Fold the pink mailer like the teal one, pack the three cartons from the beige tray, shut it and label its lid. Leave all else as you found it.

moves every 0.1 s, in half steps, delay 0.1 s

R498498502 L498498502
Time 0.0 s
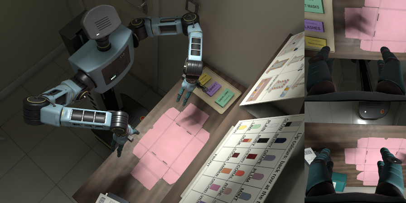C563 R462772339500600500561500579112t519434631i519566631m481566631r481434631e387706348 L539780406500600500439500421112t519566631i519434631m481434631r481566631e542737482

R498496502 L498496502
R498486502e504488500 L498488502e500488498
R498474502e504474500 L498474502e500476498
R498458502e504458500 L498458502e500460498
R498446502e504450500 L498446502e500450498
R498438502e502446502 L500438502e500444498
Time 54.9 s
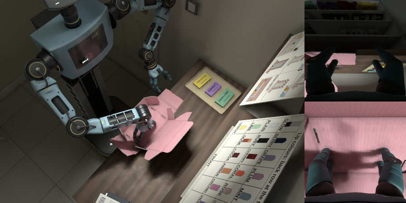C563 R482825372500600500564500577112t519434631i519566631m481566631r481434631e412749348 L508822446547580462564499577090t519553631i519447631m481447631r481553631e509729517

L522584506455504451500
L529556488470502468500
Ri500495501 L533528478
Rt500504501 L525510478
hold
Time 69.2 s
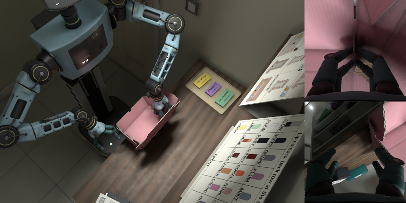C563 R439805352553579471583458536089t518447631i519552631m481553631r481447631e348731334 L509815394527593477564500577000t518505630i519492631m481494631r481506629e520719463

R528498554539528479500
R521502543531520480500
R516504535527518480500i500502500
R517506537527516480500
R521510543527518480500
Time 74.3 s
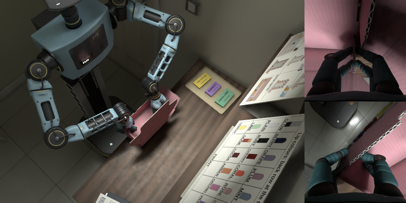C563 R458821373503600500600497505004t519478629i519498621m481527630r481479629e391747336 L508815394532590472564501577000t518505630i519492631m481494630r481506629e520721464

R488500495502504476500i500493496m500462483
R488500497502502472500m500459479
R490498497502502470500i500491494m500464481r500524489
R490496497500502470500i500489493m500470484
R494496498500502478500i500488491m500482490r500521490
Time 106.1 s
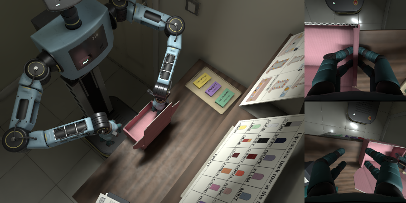C563 R443781349508599514548484586046t519469631i519531631m481531631r481469631e368724325 L505815398500600500567500575003t519510630i519491630m481491631r481510630e520724465

R381448436514480493500 L568500463
R402456449512482495500 L568500465
R438470468508490497500 L566500463498498498500
L568500465
R492496497502498500500 L568500463
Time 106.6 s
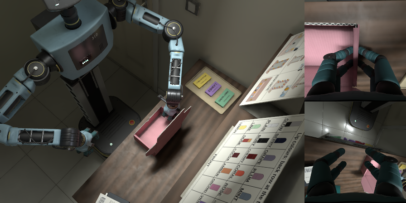C563 R422772337510597524536474590046t519469631i519531631m481531631r481469631e342712333 L519815390499600500566500575003t519510630i519491630m481491631r481510630e518725459

L568500463500498500500
L566500463
L562500468
L545500477498498498500
hold
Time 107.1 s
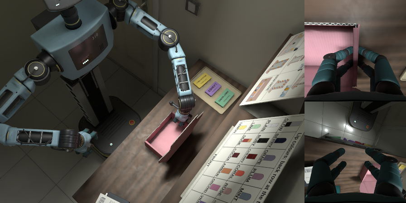C563 R422772337510596524536474590046t519469631i519531631m481531631r481469631e341711333 L534815381499600500565501576003t519510630i519491630m481491631r481510630e511729448

R500498504
hold
hold
hold
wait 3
R498498504
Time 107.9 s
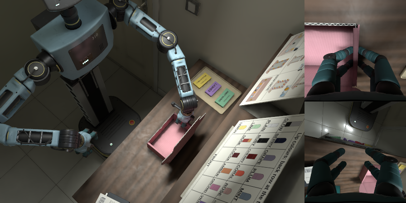C563 R422772337510596524536474590046t519469631i519531631m481531631r481469631e341711333 L535815380500600499565501576003t519510630i519491630m481491631r481510630e511729447

hold
hold
R500498504
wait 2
Lt500491496i500515493m500516492r500485493
Lt500501500i500501500m500501500r500501500
Lt500502500i500498500m500498500r500502500
L500500504t500504500i500496500m500496500r500504500
Lt500508500i500490500m500489500r500508500
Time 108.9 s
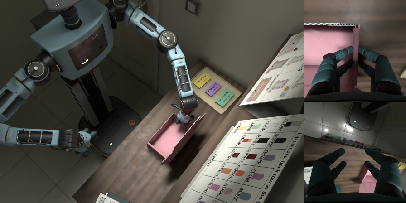C563 R421772337510596524536474590046t519469631i519531631m481531631r481469631e340711334 L535815380500600500565501576008t519513630i519489631m481488631r481513631e511729447

Lt500509501i500489500m500489500r500508500
Lt500505501i500493500m500493500
hold
L498484504
L498458504e515472507
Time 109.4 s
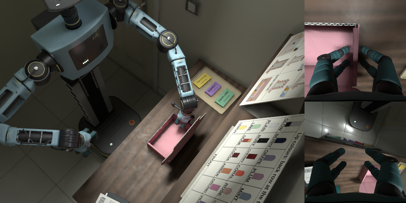C563 R422772337510596524536474590046t519469631i519531631m481531631r481469631e340711334 L535815381500600500565501576026t519521631i519479631m481479631r481521631e511729447

L500434502
L500422502
L498416504
L498412504
L496402506
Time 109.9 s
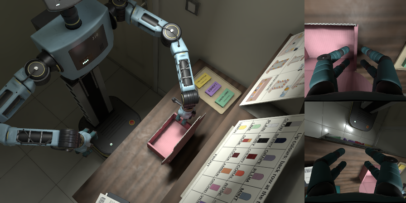C563 R422772337510596525536474590046t519469631i519531631m481531631r481469631e340711334 L535799381500600499565501576026t519521631i519479631m481478631r481521631e516720452

L495390508e517444517
L476398524
L447424548
L426458565
L425482569
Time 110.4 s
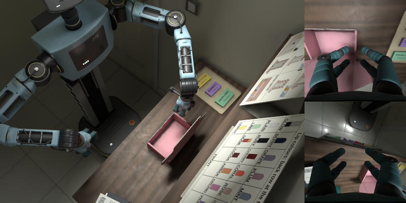C563 R422772337510596525536474590046t519469631i519531631m481531631r481469631e340712334 L530781385501600499565500576026t519521631i519479631m481478631r481521631e519711458

L442494554
hold
L487502513
hold
hold
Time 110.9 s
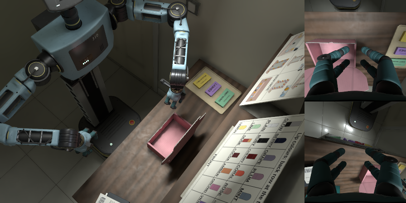C563 R422772337510596524536474590046t519469631i519531631m481531631r481469631e340712334 L521780393500600499565500576026t519521631i519479631m481478631r481521631e522709468

hold
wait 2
L498498504
hold
L498498504
hold
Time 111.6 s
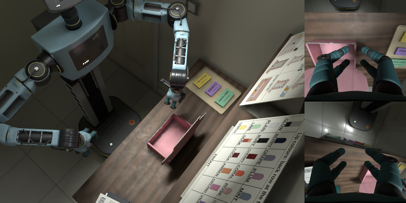C563 R422772337510596524536474590046t519469631i519531631m481531631r481469631e340712334 L521780393500600500565501576026t519521631i519479631m481478631r481521631e522709469

hold
B503499500
B513497500
B527494500
B538491499
B543490499
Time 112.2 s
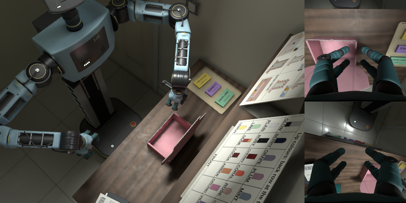C563 R426771331510597524536474590046t519469631i519531631m481531631r481469631e346712326 L526779387500600499565501576026t519521631i519479631m481478631r481521631e528709461

B541490499
B534492500
B520495500
hold
L493494515
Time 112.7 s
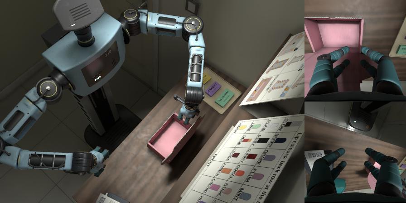C563 R436772316509596525536473589046t519469631i519531631m481531631r481469631e354712315 L535781372499600500565500576026t519521631i519479631m481478631r481521631e536709449

hold
hold
hold
hold
hold
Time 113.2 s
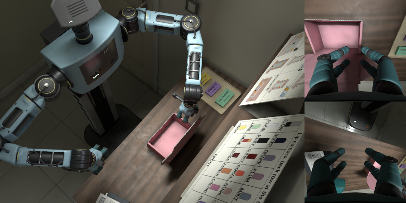C563 R436772318510596525536474589046t519469631i519531631m481531631r481469631e354712314 L535780373500600500565501576026t519521631i519479631m481478631r481521631e536709449

hold
hold
hold
hold
hold
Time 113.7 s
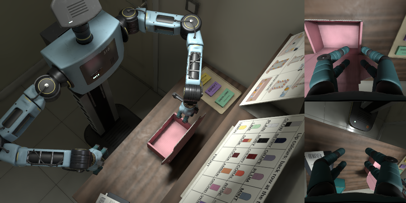C563 R435772318510597524536474590046t519469631i519531631m481531631r481469631e354712315 L534780374500600499565501576026t519521631i519479631m481478631r481521631e536709449

R500502502 L500504502
R498514504e502518500 L498514504e500516498
R498532504e502536500 L498532504e500536498
R498550504e502552498 L498550504e500552498
R500558502e502556498 L500558502e500558498
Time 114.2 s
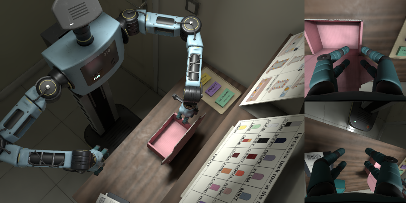C563 R435775318510597524536474590046t519469631i519531631m481531631r481469631e354714315 L534784374500600499565501576026t519521631i519479631m481478631r481521631e536711449

R500554502e502554498 L500554502e500554498
R500540502e502548498 L500542502e500546498
R498522502
hold
hold
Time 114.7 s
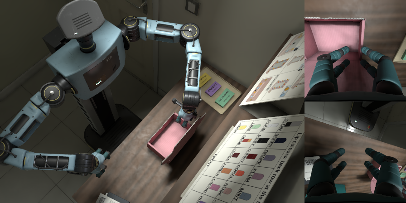C563 R435784318510596524536474590046t519469631i519531631m481531631r481469631e354725315 L535793374500600500565501576026t519521631i519479631m481478631r481521631e536722449

hold
hold
L507502516500480500500t500507500i500493500m500493500r500507500
L514504529500458500500t500519500i500481500m500481500r500519500
L521506545500434500500t500521500i500479500m500480500r500521500
L526508552500422500500i500485500
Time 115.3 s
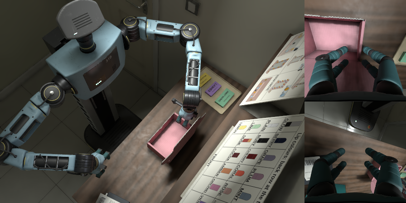C563 R435785318510596525536474590046t519469631i519531631m481531631r481469631e354725315 L536793376500600500553500585049t519533631i519468631m481468632r481532631e537722453

R500498504 L530508558500414500500
L530508558500412500500e503500550
L532508560500412500500e503498548
L532508560500412500500e501498548
L536510562502412500500e499502548
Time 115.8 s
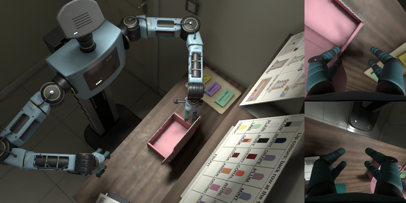C563 R435785318510596524536474590046t519469631i519531631m481531631r481469631e354724314 L542795388500600499493501600069t519543631i519458631m481458631r481543631e537722464

L542508563502412500500e497502548
L557508568500412500500e495504550
L575508575500416500500e494504553
L604506579500434500500e493504543
L628504579500456500500e494506526
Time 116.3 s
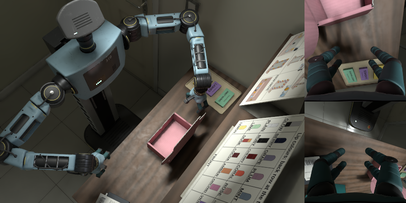C563 R435785318510596524536474590046t519469631i519531631m481531631r481469631e354725314 L552797400500600500439500580069t519543631i519458631m481457631r481543631e536723473

L645502574500478500500e498506506
L653502570e501508486
L655506566502500498500e507510457
L647512562502504498500
L614532548
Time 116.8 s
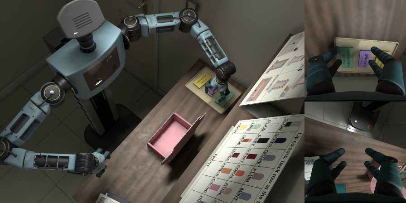C563 R435784318510597524536474590046t519469631i519531631m481531631r481469631e354725314 L582798416499600500424499565069t519543631i519458631m481457631r481543631e536724474

L574548533
L535544516
hold
hold
hold
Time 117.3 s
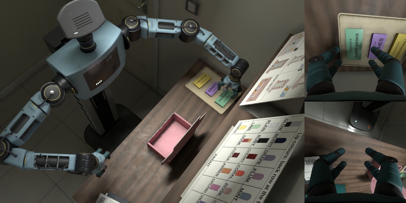C563 R435785318510597524536474590046t519469631i519531631m481531631r481469631e354724314 L598805423499600500425499566069t519543631i519458631m481457631r481543631e537730464

hold
L498500500
hold
L498516502i500499500
L500542502
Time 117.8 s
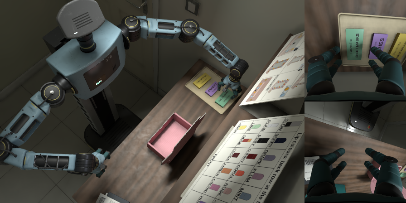C563 R435785318510597524536474590046t519469631i519531631m481531631r481469631e354724314 L598806423500600500426500567069t519543631i519458631m481457631r481543631e537730464

L500570502
L502586502
L500580502
L498560502
L496534502
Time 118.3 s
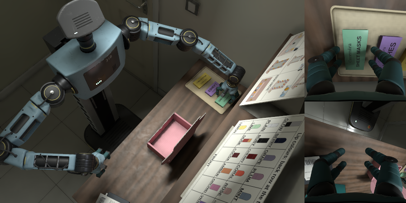C563 R435785318510597524536474590046t519469631i519531631m481531631r481469631e354724314 L599821423499600500426499567070t519543631i519457631m481457631r481543631e535738457

L496514502
hold
L498500502
Lt500495500i500505500m500504500r500494500
hold
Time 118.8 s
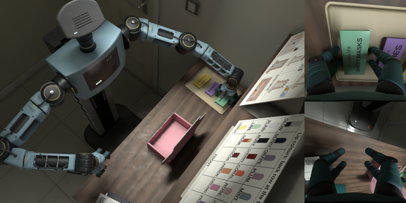C563 R435785318510597524536474590046t519469631i519531631m481531631r481469631e354724314 L599824423500600500426500567068t519542631i519458631m481458631r481542631e534741454

Lt500495500m500504500
Lt500495500i500505500m500505500r500495500
Lt500495500i500505500r500495500
Lt500495500i500505500m500505500r500495500
Lt500495500i500505500m500505500r500495500
